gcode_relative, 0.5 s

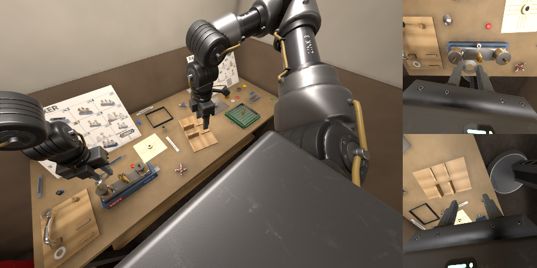R 399 -300 233, 0 0 -100, -96 27 0, 57. L 466 100 182, 0 0 -100, -24 -97 -1, 32. Base. Camera 107 -49 643, 47 -40 -79, -65 -76 0

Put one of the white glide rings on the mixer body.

T2 G91 G1 X-3.5 Y-23.3 Z-11.1 A0.2 B0.0 C-1.6 S22.0
